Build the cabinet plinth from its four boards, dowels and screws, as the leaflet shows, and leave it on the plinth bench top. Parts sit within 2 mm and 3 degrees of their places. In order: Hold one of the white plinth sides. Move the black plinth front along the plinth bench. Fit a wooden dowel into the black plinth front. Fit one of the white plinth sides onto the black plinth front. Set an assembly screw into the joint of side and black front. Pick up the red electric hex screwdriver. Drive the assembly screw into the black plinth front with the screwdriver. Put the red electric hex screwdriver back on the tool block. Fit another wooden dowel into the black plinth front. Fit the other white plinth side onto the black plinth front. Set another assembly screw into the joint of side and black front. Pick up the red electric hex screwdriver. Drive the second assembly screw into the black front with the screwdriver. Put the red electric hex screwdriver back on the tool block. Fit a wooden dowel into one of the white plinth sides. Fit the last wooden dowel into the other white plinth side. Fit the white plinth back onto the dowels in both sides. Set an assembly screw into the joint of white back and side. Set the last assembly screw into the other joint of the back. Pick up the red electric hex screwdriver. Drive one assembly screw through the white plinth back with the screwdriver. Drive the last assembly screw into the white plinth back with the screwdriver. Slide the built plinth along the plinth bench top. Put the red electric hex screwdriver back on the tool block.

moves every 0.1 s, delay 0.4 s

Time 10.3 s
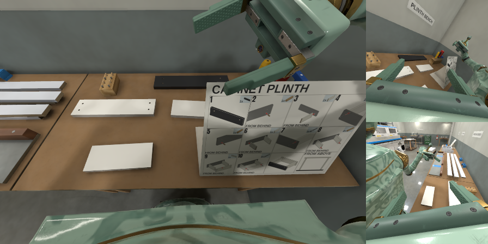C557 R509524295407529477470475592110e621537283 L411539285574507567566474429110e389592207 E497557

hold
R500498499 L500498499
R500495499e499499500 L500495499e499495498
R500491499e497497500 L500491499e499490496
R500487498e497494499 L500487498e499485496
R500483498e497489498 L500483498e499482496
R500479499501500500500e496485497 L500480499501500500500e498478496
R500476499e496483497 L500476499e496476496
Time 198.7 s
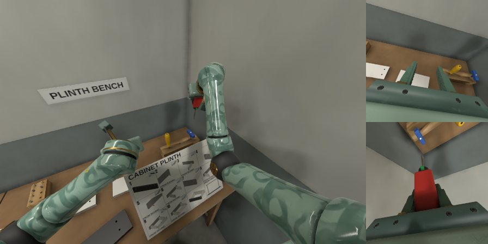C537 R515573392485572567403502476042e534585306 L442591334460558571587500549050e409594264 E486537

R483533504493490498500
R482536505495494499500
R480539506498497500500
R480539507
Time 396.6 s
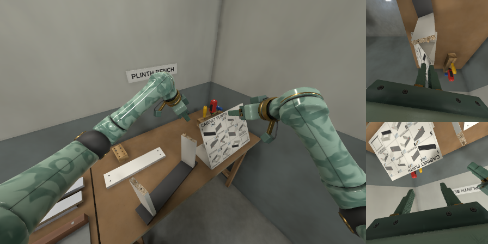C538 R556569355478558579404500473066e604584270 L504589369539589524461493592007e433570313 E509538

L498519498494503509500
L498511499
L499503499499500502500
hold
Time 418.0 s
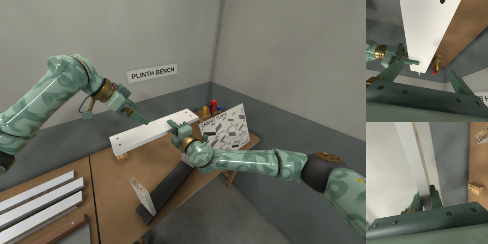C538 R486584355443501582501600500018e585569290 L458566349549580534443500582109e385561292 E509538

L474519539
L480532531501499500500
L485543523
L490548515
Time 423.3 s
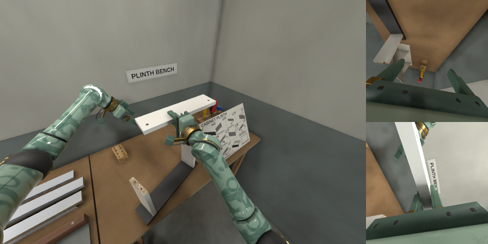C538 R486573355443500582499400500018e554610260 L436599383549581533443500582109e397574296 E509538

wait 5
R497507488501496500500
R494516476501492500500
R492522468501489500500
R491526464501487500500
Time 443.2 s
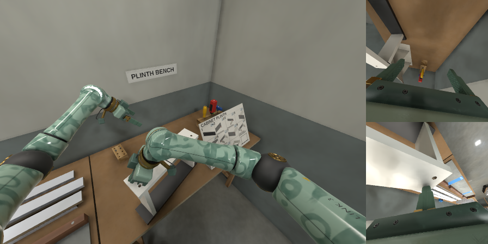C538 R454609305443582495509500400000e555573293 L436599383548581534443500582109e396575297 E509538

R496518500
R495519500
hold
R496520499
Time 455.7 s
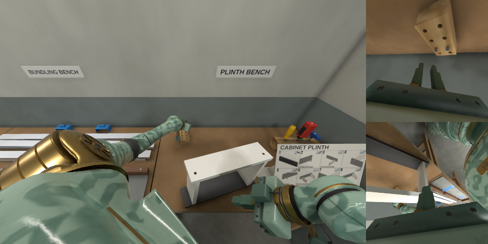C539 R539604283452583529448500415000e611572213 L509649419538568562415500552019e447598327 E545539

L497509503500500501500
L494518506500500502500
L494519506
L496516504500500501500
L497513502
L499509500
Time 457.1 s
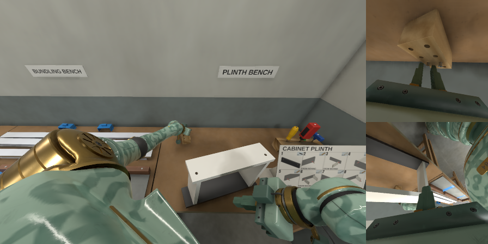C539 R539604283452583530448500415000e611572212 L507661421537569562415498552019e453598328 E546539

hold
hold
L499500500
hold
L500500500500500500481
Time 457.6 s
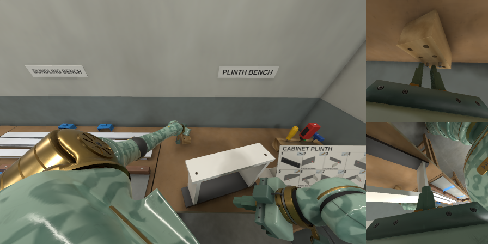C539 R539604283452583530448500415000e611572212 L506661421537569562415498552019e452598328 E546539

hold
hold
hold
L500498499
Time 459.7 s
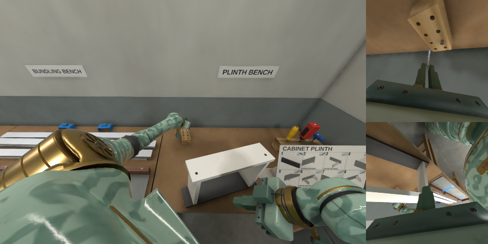C539 R539604283452583530448500415000e611572212 L507646421537569562415498552008e446596329 E546539

L511447488499511496500
L512447487499511496500
L513448485499510497500
L515449482499510497500
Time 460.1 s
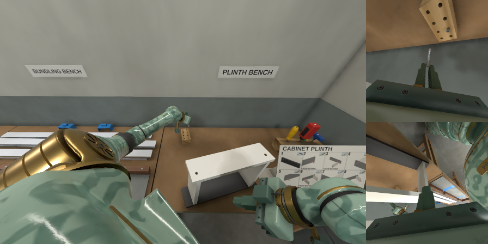C539 R539604283452583530448500415000e611572212 L509632418544568558419502559008e440593330 E546539

L519454478500511497500e498488508
L523458473500511497500e503491507
L528463468500511498500
L531469465500511498500
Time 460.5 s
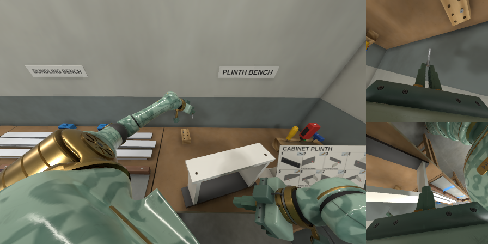C539 R539604283452583530448500415000e611572212 L515609412556566550429507570008e434584334 E546539

L533477462500511498500
L535483459500511499500
L535488458500511499500
L535491458500512499500
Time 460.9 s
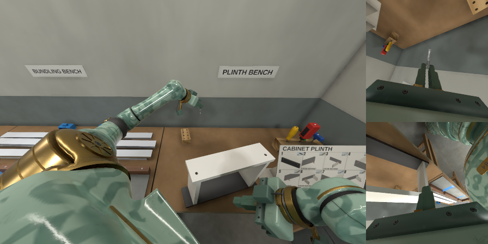C539 R539604283452583530448500415000e611572212 L526592400565564540441509581008e434580337 E546539

L536495458501512500500e526509501
L536498458501511500500
L536499457501511500500
L535499457502511501500
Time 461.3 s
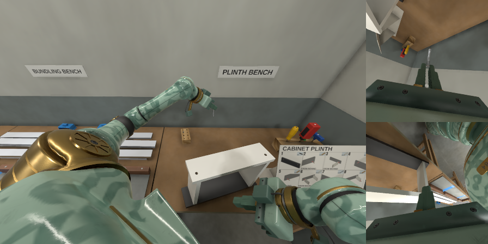C539 R539604283452583530448500415000e611572212 L541586383572563529455510589008e441580340 E546539

L534499458502511501500
L535500458502511502500
L535501458503511502500e537505494
L534502458503511502500e537505492
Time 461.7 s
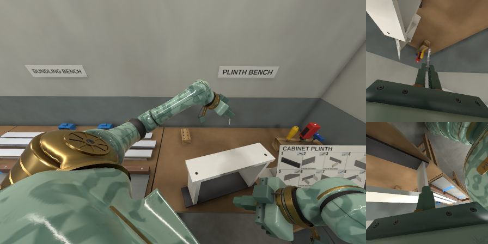C539 R539604283452583530448500415000e611572212 L558585365576563518471508595008e452583340 E546539

L534504458503510502500e537503491
L533506459503510503500e536501490
L529508464503509503500
L523509471502507502500
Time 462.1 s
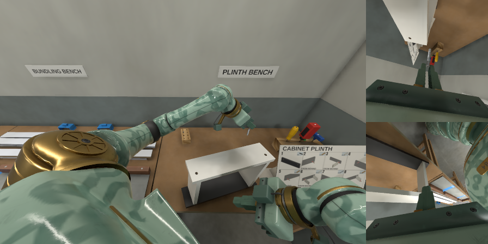C539 R539604283452583530448500415000e611572212 L575586344576565506489503599008e471585338 E546539

L512506484501504501500
L503502495
hold
hold
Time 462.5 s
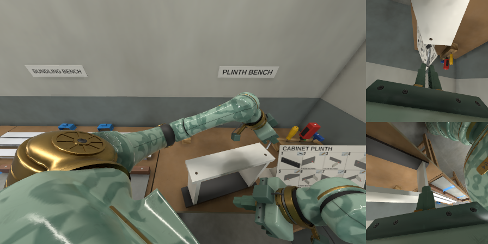C539 R539604283452583530448500415000e611572212 L587589330573568499502499600008e482585334 E546539

hold
hold
E492499
E468498
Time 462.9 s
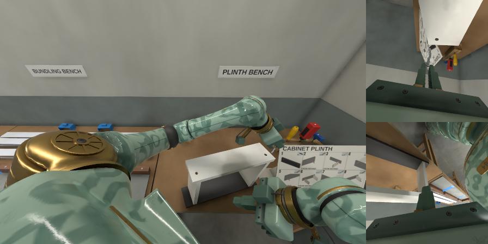C539 R539604283452583530448500415000e611572212 L589590328573569498504499600008e486586333 E546539

E435496
E404494
E387493
E387493
E406494
E440496
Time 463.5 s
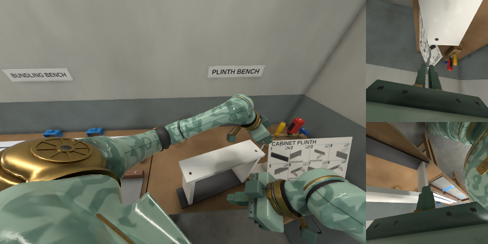C539 R530604288448583521462500407000e612573230 L572590341572569510487499599008e469586329 E536538

hold
hold
hold
hold
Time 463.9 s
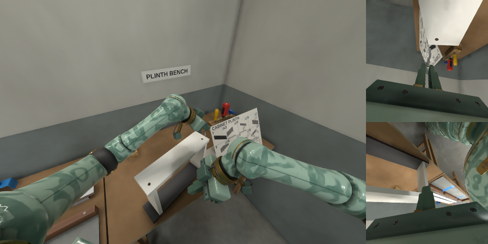C537 R503605295444583498503500400000e602573276 L520591360562569539448499585008e431586307 E512537

hold
hold
L498503501
L497507502500501501500
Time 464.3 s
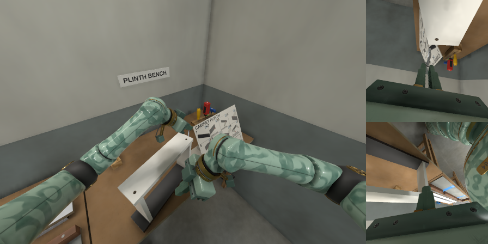C537 R496605295444583492514500401000e597573286 L506591361557569545439499580008e423586299 E506536

L496509503
L496509503500500501500
L496509503501500501500
L496508503
L497505502
hold
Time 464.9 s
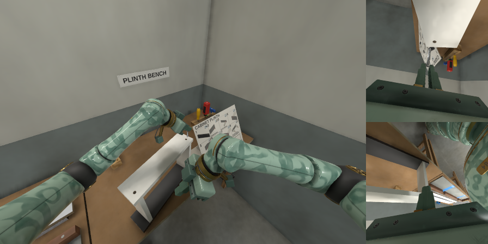C537 R496605295444583492514500401000e597573286 L505594362557569544440498580008e423587299 E506536

L500500499
hold
hold
hold
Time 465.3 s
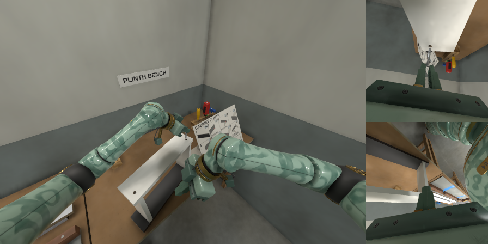C537 R496605295444583492514500401000e597573286 L504597364557569545440497580008e422588298 E506536

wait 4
L501499499
hold
hold
hold
L500502499
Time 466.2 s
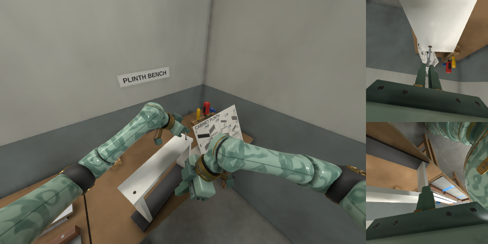C537 R496605295444583492514500401000e597573286 L504597363556569545440497580008e422589298 E506536

L500505499
L499507500
L499506500
L500506499
L500506499
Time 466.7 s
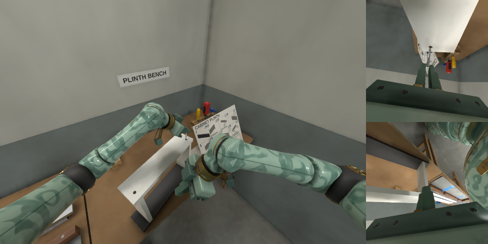C537 R496605295444583492514500401000e597573286 L504598363557569545440497580008e422589297 E506536

hold
hold
hold
L500502500
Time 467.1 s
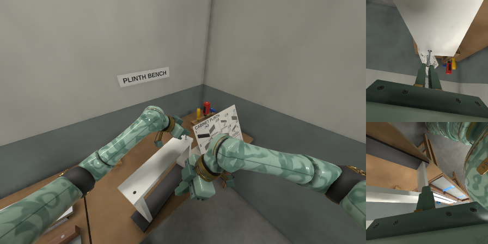C537 R496605295444583492514500401000e597573286 L504601363556569545440497580008e422590296 E506536

L500504500
L500505499
L500505499
hold
hold
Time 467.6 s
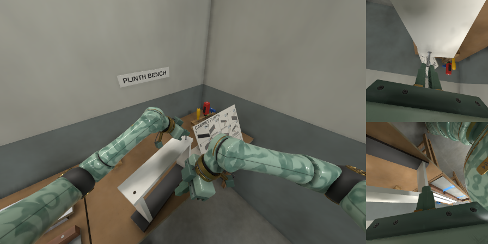C537 R496605295444583492514500401000e597573286 L504602363556569545440497580008e422591296 E506536

L501500501
L501500502500500500513
L501500501
hold
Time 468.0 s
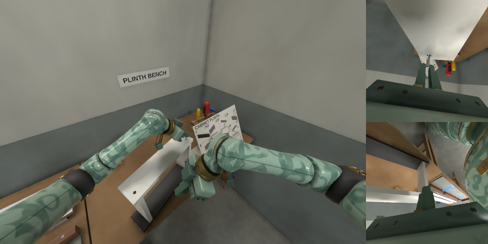C537 R496605295444583492514500401000e597573286 L504604363557569545440497580008e422592295 E506536

hold
L500498499
L500494500
L500490500
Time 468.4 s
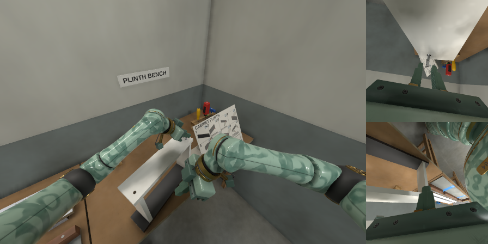C537 R496605295444583492514500401000e597573286 L504604364556569545440497580021e422591295 E506536

L498486498
L496484495
L493482494
L492483494
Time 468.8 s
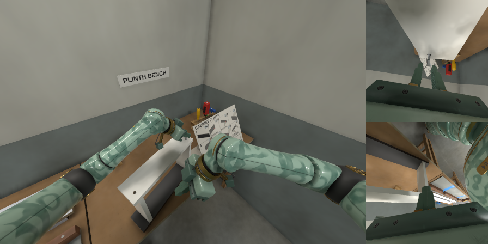C537 R496605295444583492514500401000e597573286 L504603364556569545440497580021e422590296 E506536

L495489496
L498496498
hold
hold
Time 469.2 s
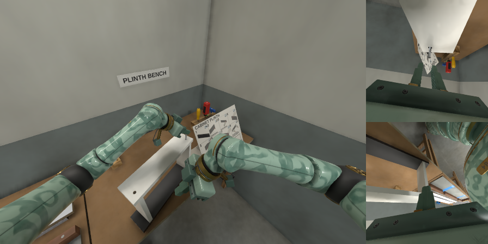C537 R496605295444583492514500401000e597573286 L502595362557569545440497580021e419588298 E506536

L487504510501497498500
L473508521502493496500e489509489
L463511528502490494500
L458513532502489494500
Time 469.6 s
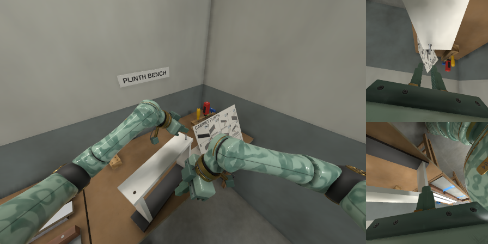C537 R496605295444583492514500401000e597573286 L501594361557569545440497580021e419587298 E506536

L456514533502488494500
L455514532502487495500
L455515531502487496500
L453516530502487496500
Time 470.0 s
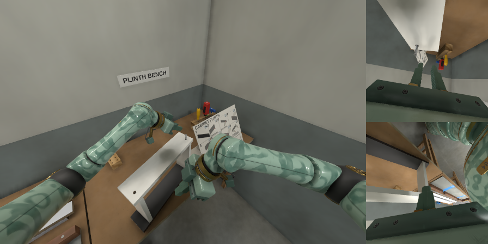C537 R496605295444583492514500401000e597573286 L491597369556565551433499574021e414590294 E506536

L452517526502487497500
L451519522501487498500
L450521517500487498500
L449522512500487498500
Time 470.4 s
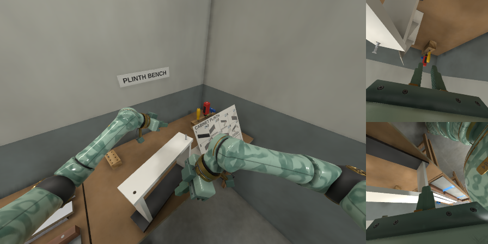C537 R496605295444583492514500401000e597573286 L471603383550560563421503561021e409592289 E506536

L449525505500487499500
L450526499499487500500
L450527493499487500500
L451528490498487500500
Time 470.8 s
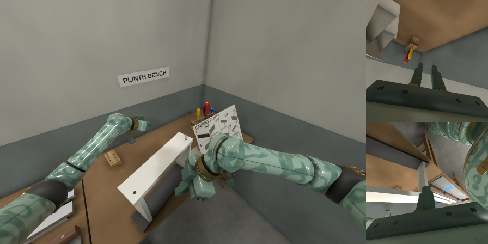C537 R496605295444583492514500401000e597573286 L447613393538557573410506543021e404593285 E506536

L451528487497487501500
L453528484497487502500
L453529482497487502500
L453529482496488502500
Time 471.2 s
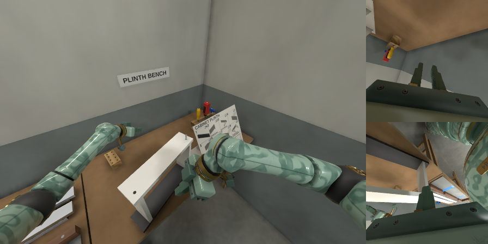C537 R496605295444583492514500401000e597573286 L424625392523558578403507524021e398595277 E506536

L453529482495488502500
L454529481495488503500
L460526483495490503500
L467521486495492502500
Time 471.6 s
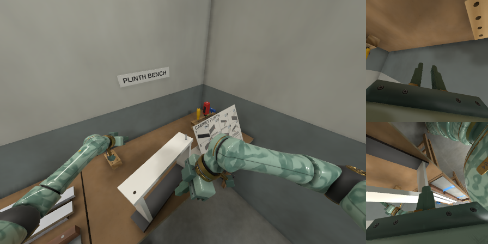C537 R496605295444583492514500401000e597573286 L404637385507562578400505505021e394597269 E506536

L481511492497495501500
hold
hold
L501499499
